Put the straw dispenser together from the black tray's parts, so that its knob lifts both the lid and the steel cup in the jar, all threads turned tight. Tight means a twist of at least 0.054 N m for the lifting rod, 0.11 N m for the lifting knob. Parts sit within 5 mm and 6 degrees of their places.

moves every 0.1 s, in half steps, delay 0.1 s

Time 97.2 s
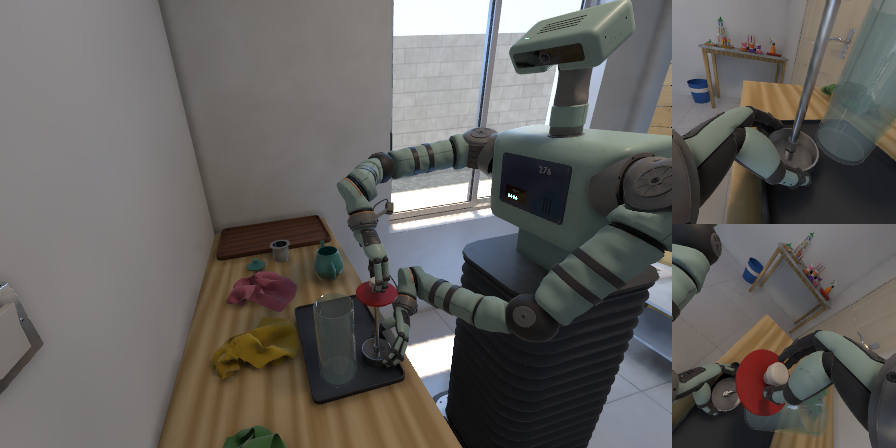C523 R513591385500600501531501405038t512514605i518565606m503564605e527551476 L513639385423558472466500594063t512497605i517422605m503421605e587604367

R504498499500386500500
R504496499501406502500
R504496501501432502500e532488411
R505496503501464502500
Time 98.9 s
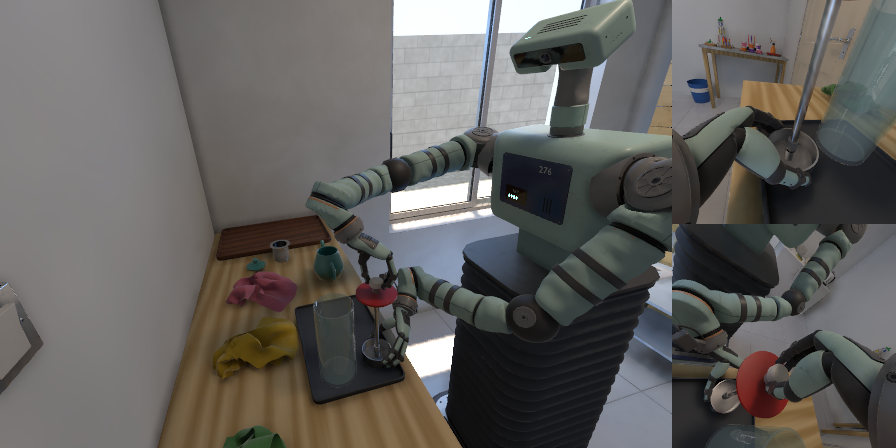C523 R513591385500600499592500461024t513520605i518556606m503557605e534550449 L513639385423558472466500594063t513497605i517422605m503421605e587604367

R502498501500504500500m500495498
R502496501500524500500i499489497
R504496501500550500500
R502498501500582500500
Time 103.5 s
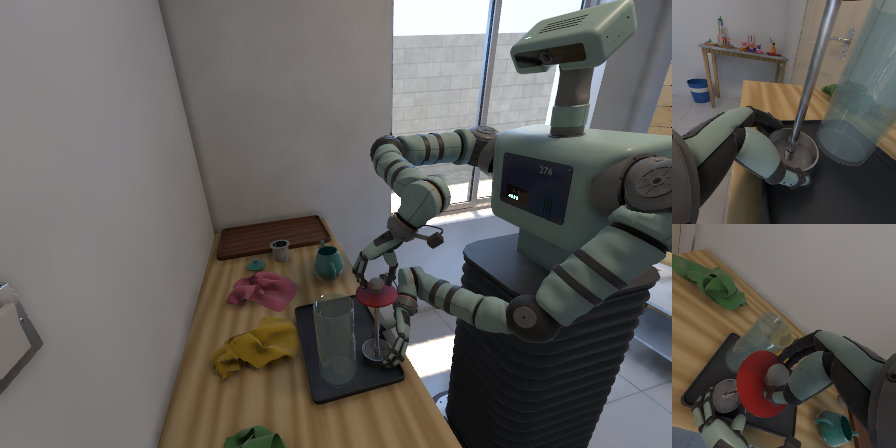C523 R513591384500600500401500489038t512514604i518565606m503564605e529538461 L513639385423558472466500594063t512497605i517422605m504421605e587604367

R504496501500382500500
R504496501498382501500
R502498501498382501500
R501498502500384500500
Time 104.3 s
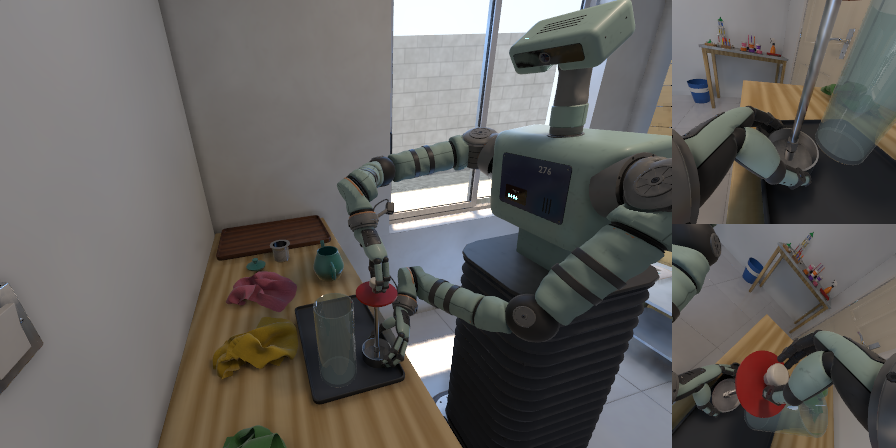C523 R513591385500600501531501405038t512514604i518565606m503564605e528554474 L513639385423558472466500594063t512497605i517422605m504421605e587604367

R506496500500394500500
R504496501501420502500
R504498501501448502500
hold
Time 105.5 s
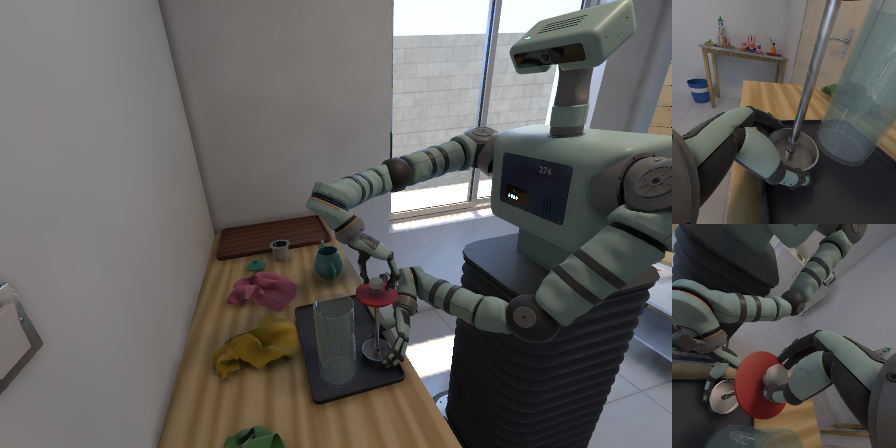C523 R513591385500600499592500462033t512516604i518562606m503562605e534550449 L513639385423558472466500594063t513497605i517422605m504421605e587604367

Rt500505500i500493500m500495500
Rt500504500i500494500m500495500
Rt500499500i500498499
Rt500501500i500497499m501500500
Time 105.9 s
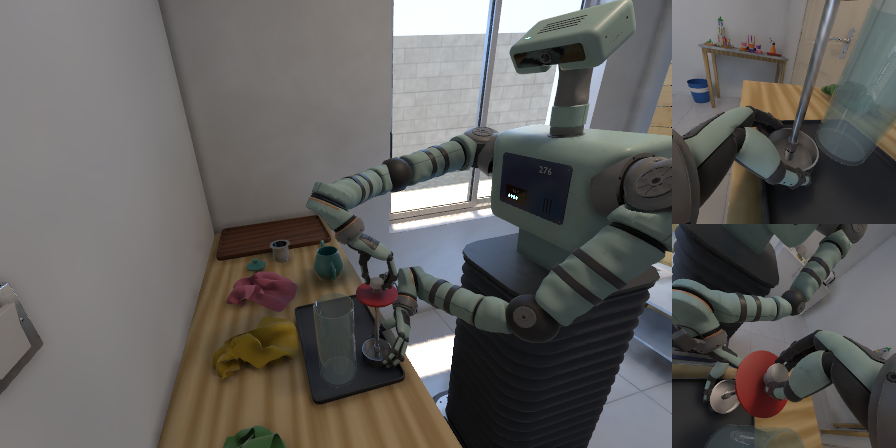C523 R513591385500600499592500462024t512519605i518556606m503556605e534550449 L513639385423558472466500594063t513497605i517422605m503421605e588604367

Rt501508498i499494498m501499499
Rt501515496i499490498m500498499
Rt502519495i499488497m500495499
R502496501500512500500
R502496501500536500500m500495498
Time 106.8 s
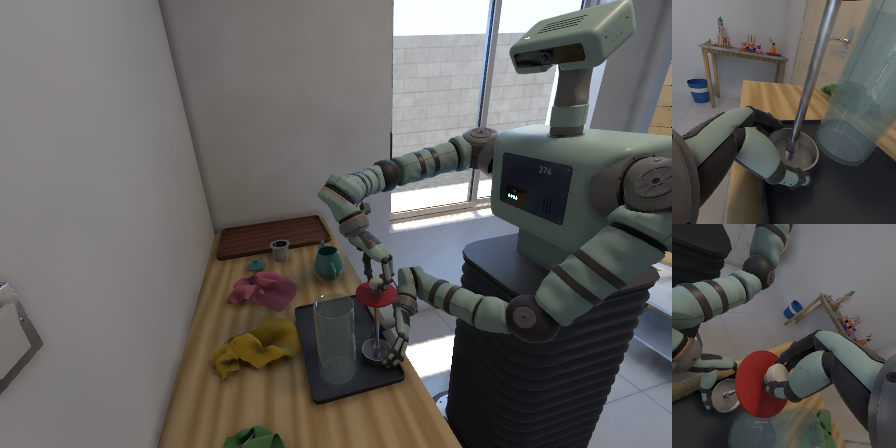C523 R513591385499600501556501417022t512521604i518555606m503556605e529554464 L513639385423558472466500594063t513497605i517422605m503421605e587604367

R503496497496618501500
R503496497496616499500
R503496497498616499500
R503496497498618499500
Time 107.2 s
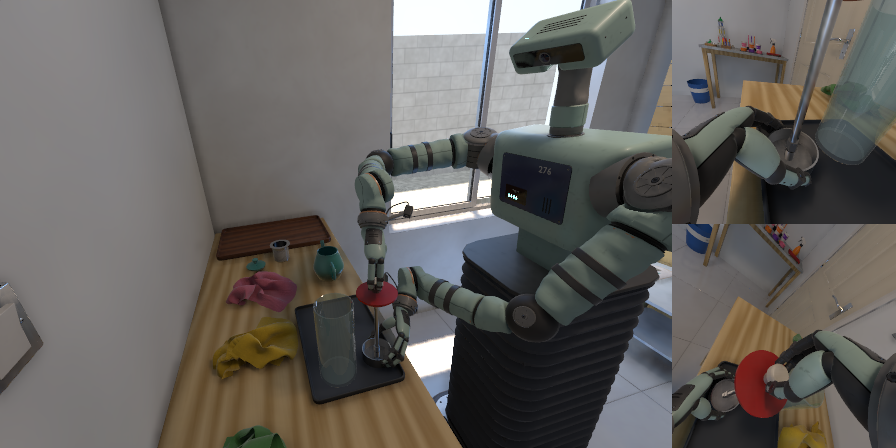C523 R513591385500600501471500404022t512521604i518555606m503556605e527549479 L513639385423558472466500594063t513497605i517422605m503421605e587604367

R501496498498618499500
R501496498500618500500
R501498498500618500500
R501498498500618500500
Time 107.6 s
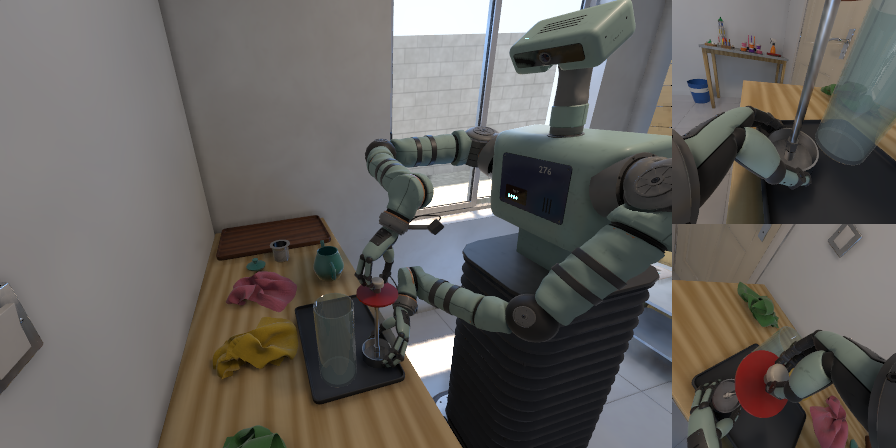C523 R513591384501600499412500452022t512521604i518555606m503556605e527540470 L513639385423558472466500594063t513497605i517422605m503421605e587604367

R502496499502604499500
R502496501502580501500
R502496501502552501500
R502496501502524499500
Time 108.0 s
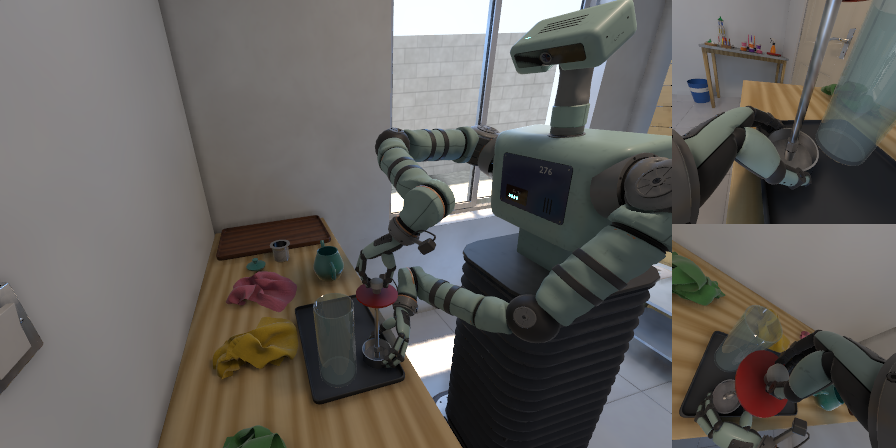C523 R512591384499600499403500525022t512521604i518555606m503556605e532531452 L513639385423558472466500594063t513497605i517422605m503421605e587604367

hold
hold
Rt501513497i500491497m500497499
Rt500504499i500497499m500499500
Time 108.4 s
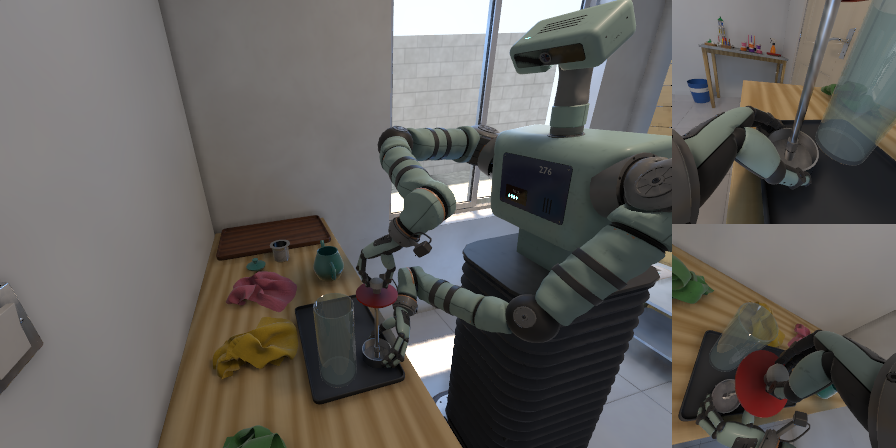C523 R512591384500600500406500535023t512520605i518556606m503556605e534530449 L513639385423558472466500594063t513497605i517422605m503421605e587604367

Rt500499500i500501500m500501500
Rt500499500i500501500m500501500
Rt500498500i500502500m500502500
Rt500498500i500502500m500503500
Rt500495500i499507500m500506500
Ri500507500m500506500
Rt501497500
hold
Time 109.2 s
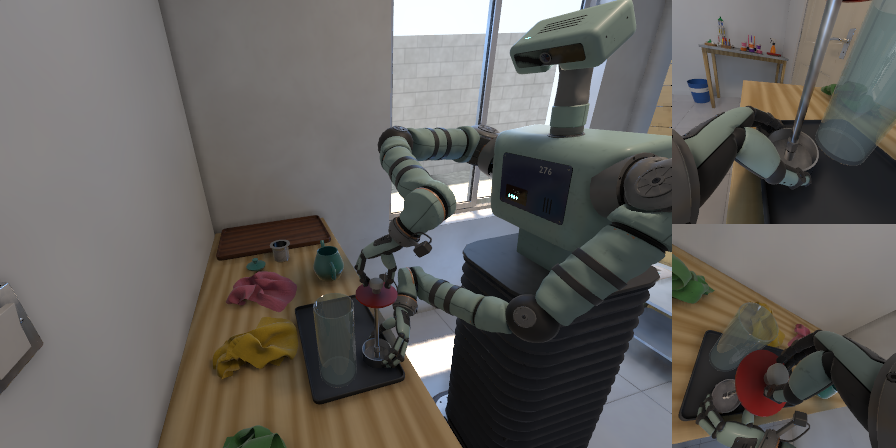C523 R512591384500600500406500535034t512515605i518563606m503562605e534530449 L513639385423558472466500594063t513497605i517422605m503421605e587604367

Rm501501500
hold
R502496501500496500500
R502496501500476500500
R502498501500450500500
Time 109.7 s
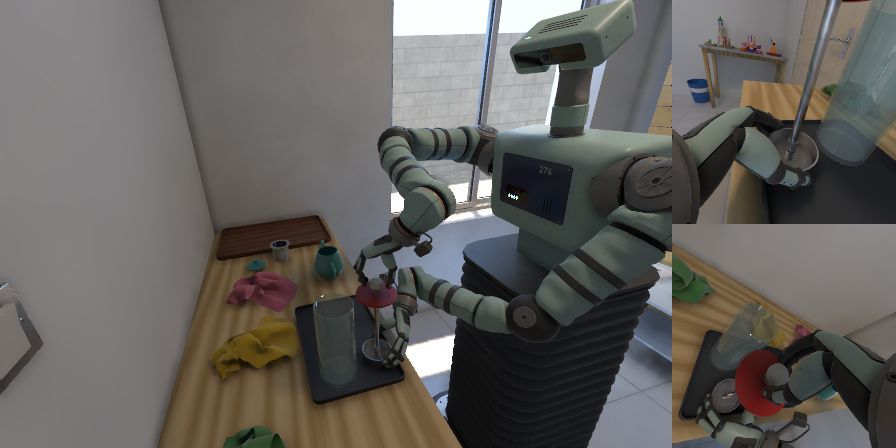C523 R512591384500600500405500532038t513514605i518565606m504564605e534530449 L513639385423558472466500594063t513497605i517422605m503421605e587604367

R504498501500418500500
R504496501500394500500
R503496503498386501500
R503498503498384501500
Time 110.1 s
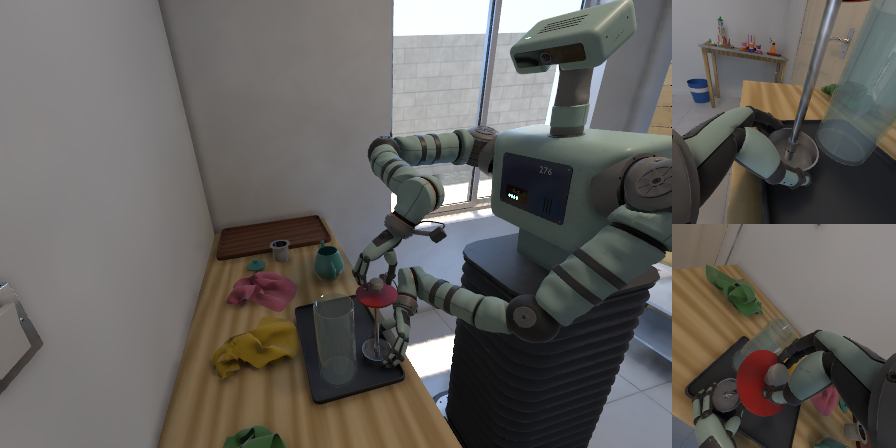C523 R513591384500600500406501467038t513514605i518565606m504564605e528538463 L513639385423558472466500594063t513497605i517422605m503421605e587604367

R505498503500382500500
R504496501500382500500
R502496499498382501500
R502498499498384501500
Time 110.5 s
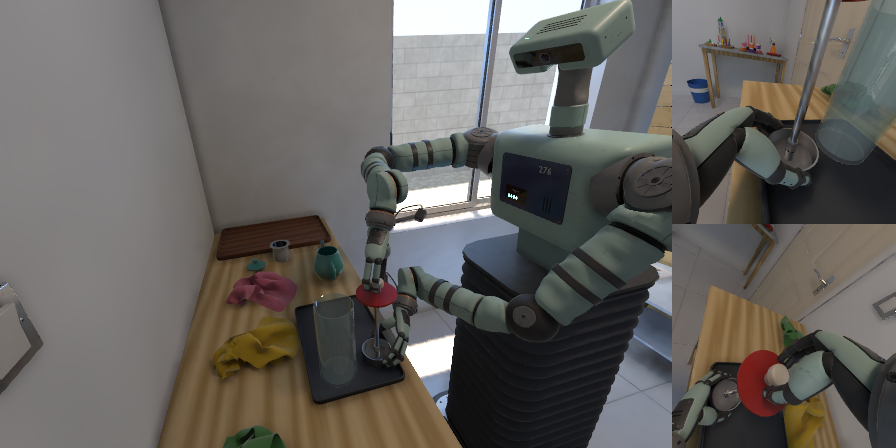C523 R513591385500600501466501406038t513514605i518565606m504564605e527547479 L513639385423558472466500594063t513497605i517422605m503421605e587604367

R502498501499384498500
R502496501499382498500
R504496499498382501500
R504496499498386501500
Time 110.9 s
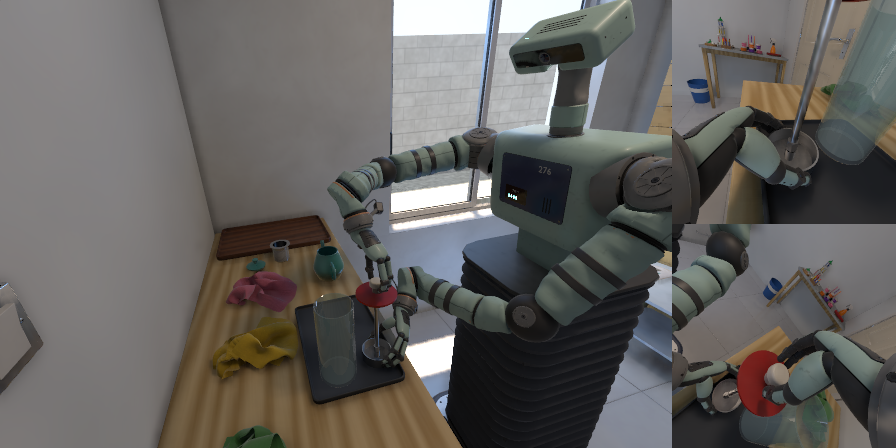C523 R513591385500600500551500414038t513514605i518565606m504564605e528553472 L513639385423558472466500594063t513497605i517422605m503421605e587604367

R504498501501406502500
R504498501501432502500
R504496501502464501500
R505496503503488503500
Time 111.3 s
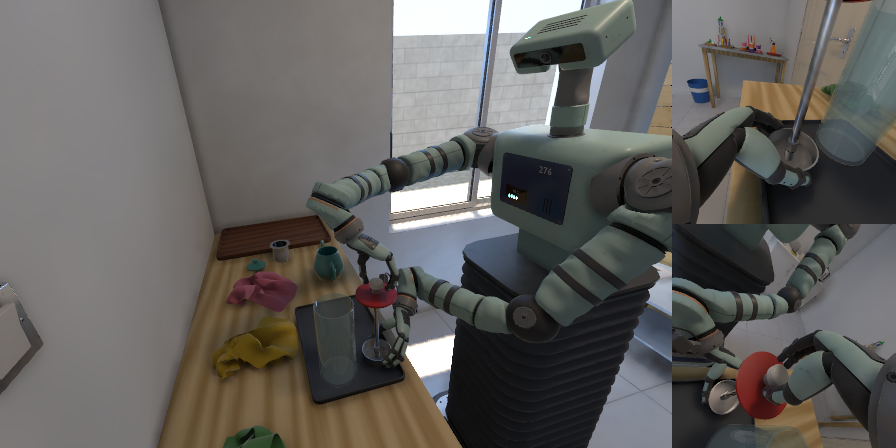C523 R513591385501600498590499457038t513514605i518565606m504564605e533550451 L513639385423558472466500594063t513497605i517422605m503421605e587604367

hold
hold
hold
hold
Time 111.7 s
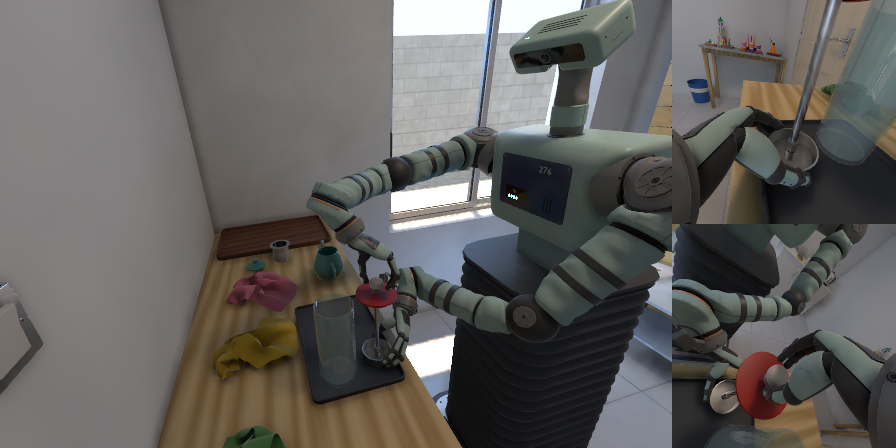C523 R513591385500600499592500462038t513514605i518565606m504564605e534549449 L513639385423558472466500594063t513497605i517422605m503421605e587604367

Rt500505500i500494500m500495500
hold
Rt500505500i500494500m500495500
Rt500505500i500493500m500495500
Rt500504500i500494500m500495500
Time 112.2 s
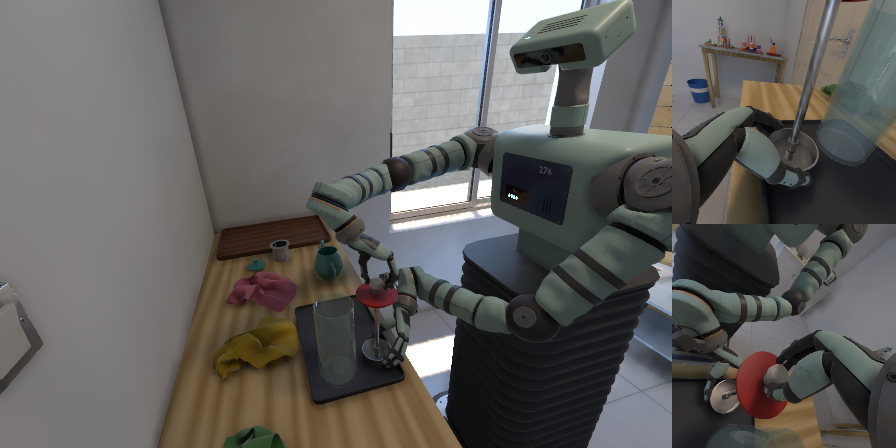C523 R513591385499600500592500462029t513518605i518559606m504560605e534549449 L513639385423558472466500594063t513497605i517422605m503421605e587604367

Rt500502500i500493500m500495500
Ri499497499m499500500
Rt500508498i499494498m500499499
R502498501t501515496i499492497m500498499
Rt502519494i499488496m500495498
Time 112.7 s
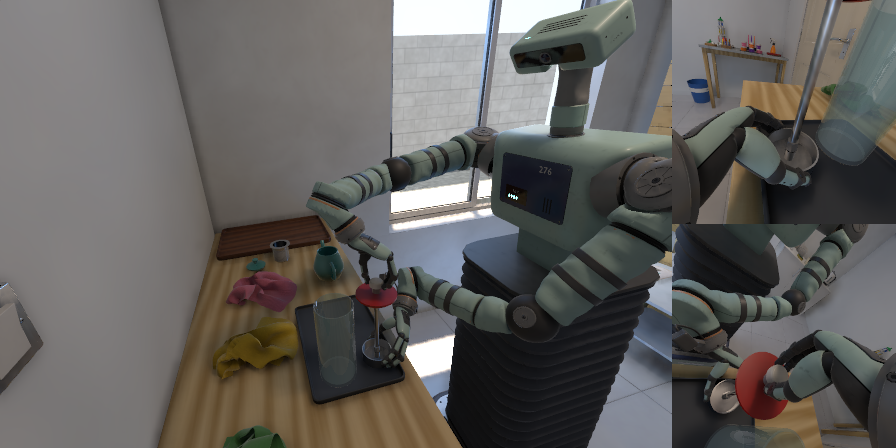C523 R513591385499600500592500462023t513519605i518555606m503556605e534549449 L513639385423558472466500594063t513497605i517422605m503421605e587604367

R504496501500514500500t502518495
R504496501500536500500
R502496501500566500500t501514497i500489497
R502498501500596500500t501512497i500490497m501496499
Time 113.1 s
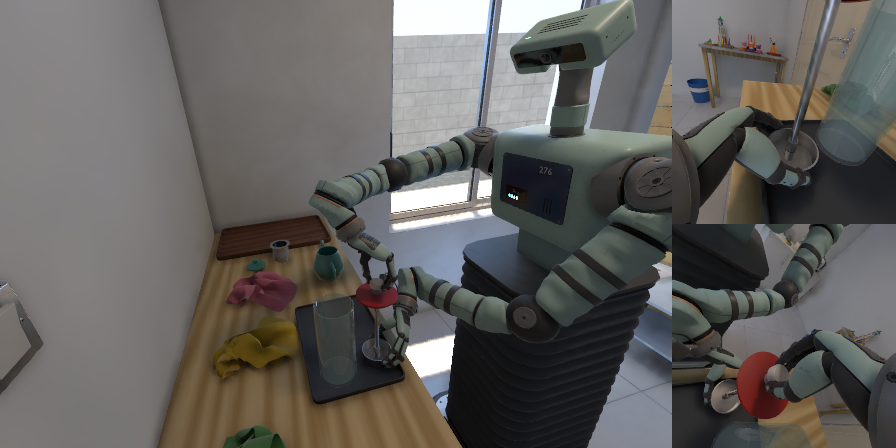C523 R513591385499600500583501444022t513521604i517555606m503556605e532551454 L513639385423558472466500594063t513497605i517422605m503421605e587604367

R502498501498612501500t501514497i500489497
R502496499496616501500t502517496m500495499
R501496498498616499500t502517495i499488496m500495498
R503496497498616499500
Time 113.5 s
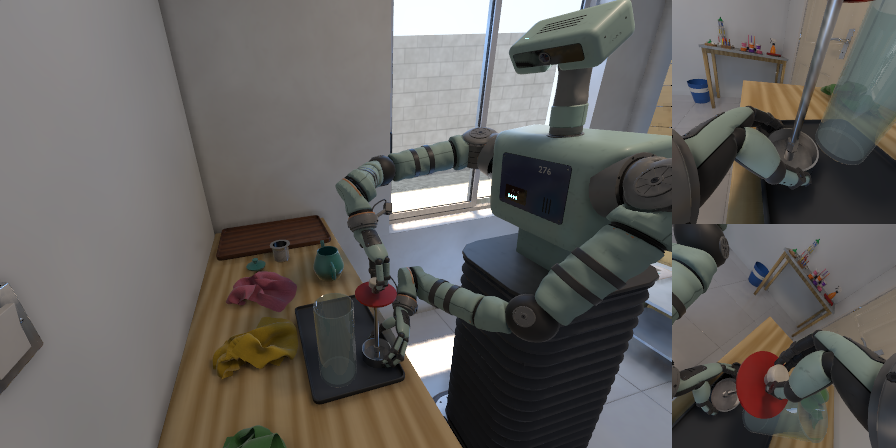C523 R513591385499600501515501401022t512521605i518555606m503556605e528553475 L513639385423558472466500594063t513497605i517422605m503421605e587604367

R503498497498616499500
R503498497498618499500
R501496498498618501500
R499496498498618501500
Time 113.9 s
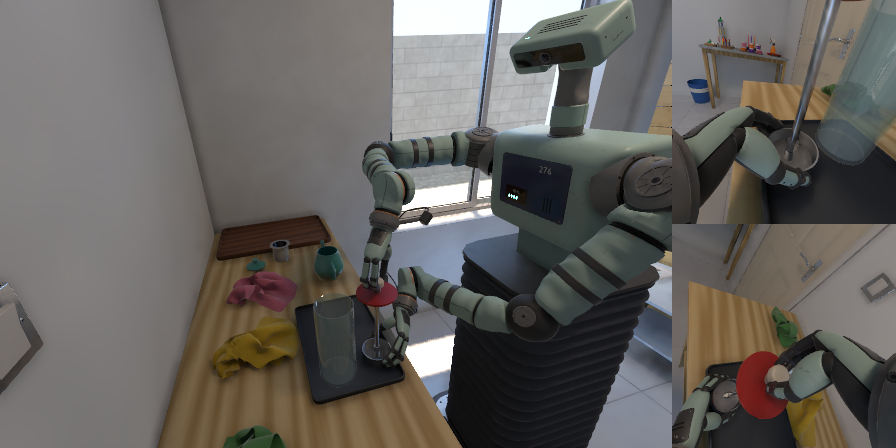C523 R513591384501600500433500426022t512521604i518554605m503556605e527543477 L513639385423557472466500594063t512497605i517422605m503421605e587604367

R499498498500618500500e516452406
R499498498502618499500
R502496499502606499500
R502496499502582501500
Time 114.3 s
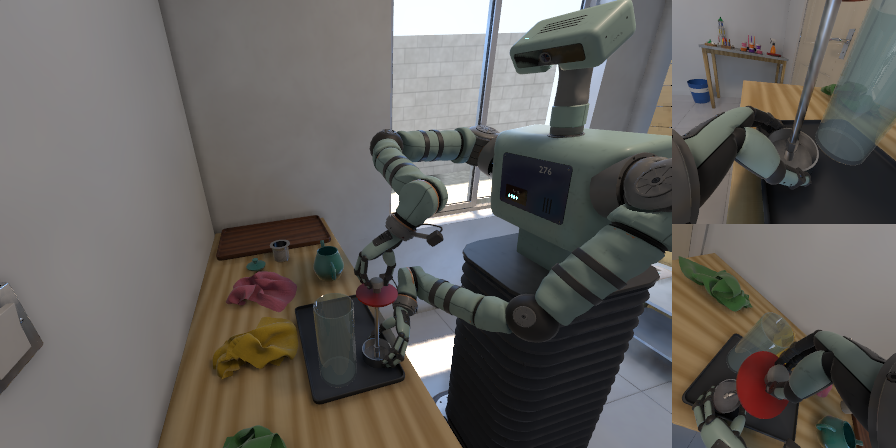C523 R512591384500600499400500494022t512521604i518554605m503556605e530533460 L513639385423558472466500594063t512497605i517422605m503421605e587604367

R502496501502552501500
R502496501500522500500
Rt503515496i500490497m500496499
Rt503512497i500492498m500497499
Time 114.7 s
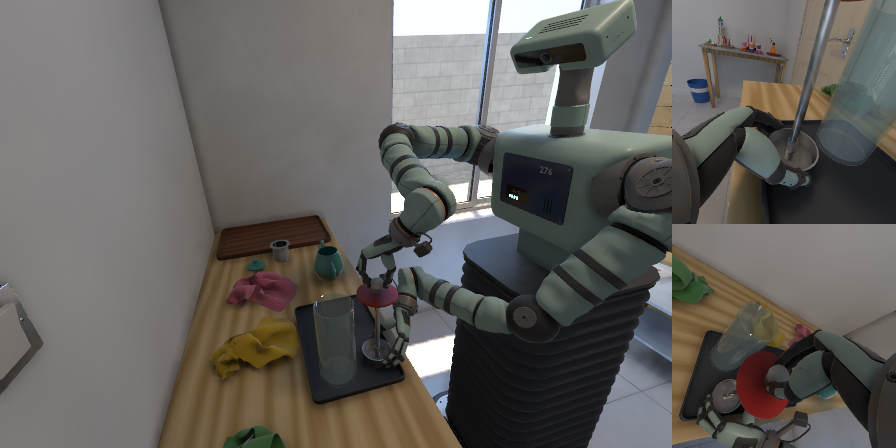C523 R512591384499600499406500535022t512521604i518554605m503556605e534528448 L513639385423558472466500594063t512497605i517422605m503421605e587604367

hold
Rt501506499i499496499m500498500
Rt499500500i499500500m500499500
Rt499499500i500501500m500501500
Rt499499500i500501500m500502500
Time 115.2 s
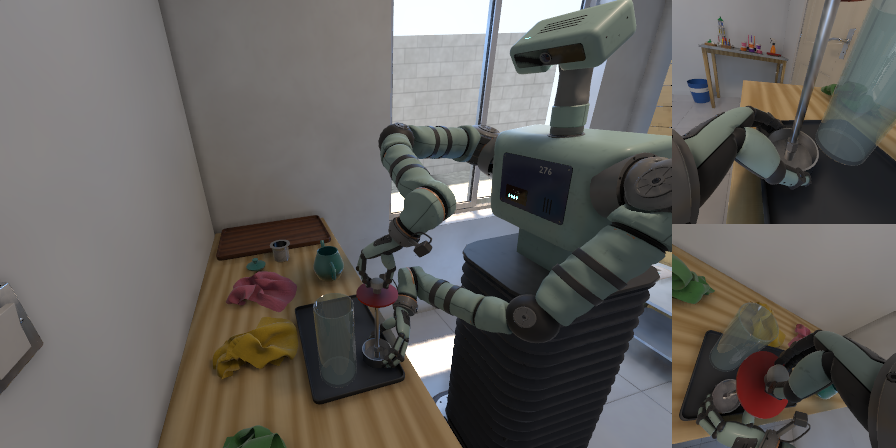C523 R512591384500600499406500535024t512519605i518555606m503556605e534528448 L513639385423558472466500594063t513497605i517422605m503421605e587604367

Rt500499500i500502500m500503500
Rt500498500i500502500m500503500
Rt500494500i500509500m500506500
Rt500496500
Ri500505499
Rt501499500
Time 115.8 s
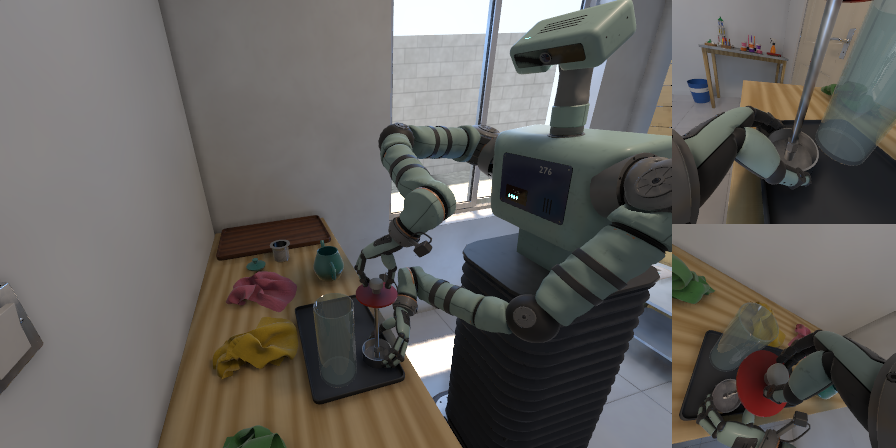C523 R512591384500600499406500535034t512515605i518561606m503562605e534528448 L513639385423558472466500594063t513497605i517422605m503421605e587604367

hold
hold
R502498501500488500500
R502498501500464500500
R502496501500434500500
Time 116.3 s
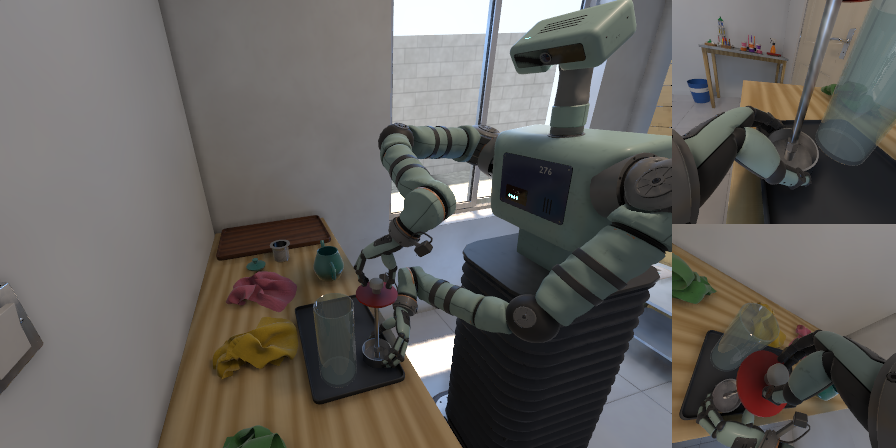C523 R512591384500600499406500534038t513514605i518564605m503564605e534528449 L513639385423558472466500594063t513497605i517422605m503421605e587604367

R504496501500406500500
R505498503501388502500
R503498503499382502500
R503496503498382501500
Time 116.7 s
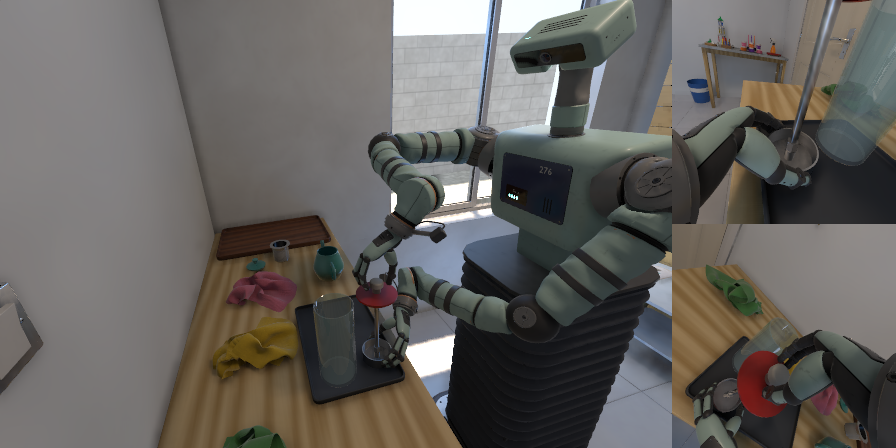C523 R513591384500600500406500467038t513514605i518564605m503564605e528537466 L513639385423558472466500594063t513497605i517422605m503421605e587604367

R502496501500382500500
R502498501500384500500
R502498499500384500500
R502496499498384501500
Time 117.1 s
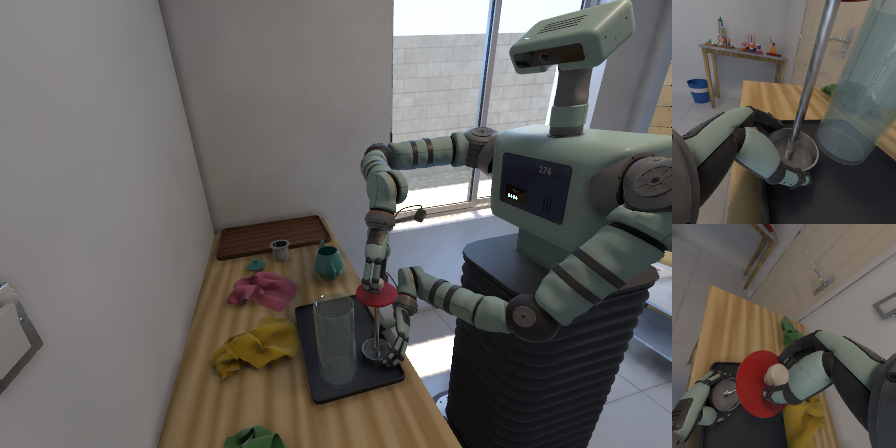C523 R513591385500600501456501410038t513514605i518564605m503564605e527545479 L513639385423558472466500594063t513497605i517422605m503421605e587604367

R502496499498382499500
R502498501500382500500
R504498501500382500500
R506496500500394500500
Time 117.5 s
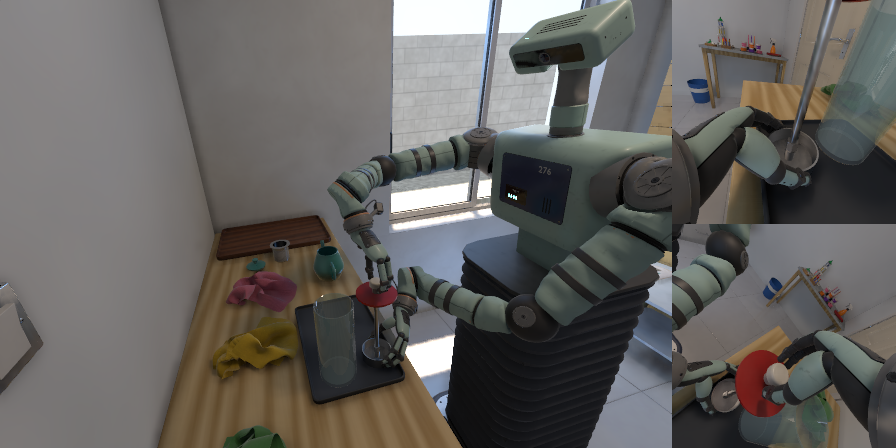C523 R513591385500600500551500414038t513514605i518564605m503564605e528552470 L513639385423558472466500594063t513497605i517422605m503421605e587604367

R506496498501418502500
R504496501501450502500e526494427
R503496503502478501500
R503498503
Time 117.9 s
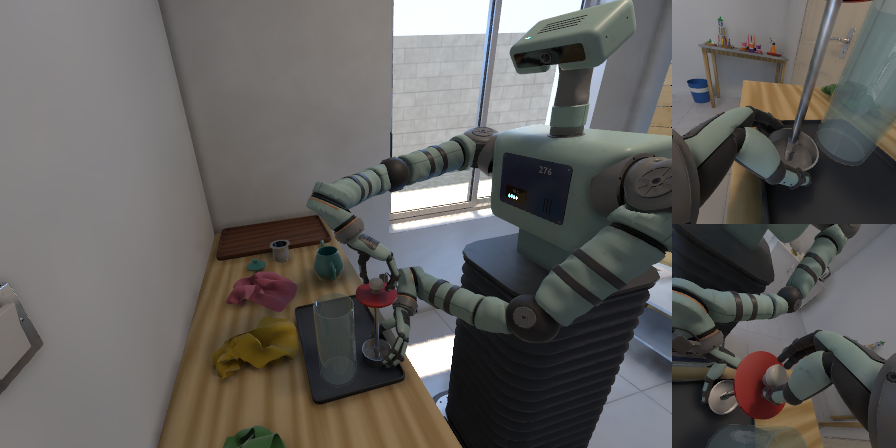C523 R513591385501600499591499459038t513514605i518564605m503564605e533550450 L513639385423558472466500594063t513497605i517422605m503421605e587604367

hold
hold
Rt500506500i500496500m500495500
hold
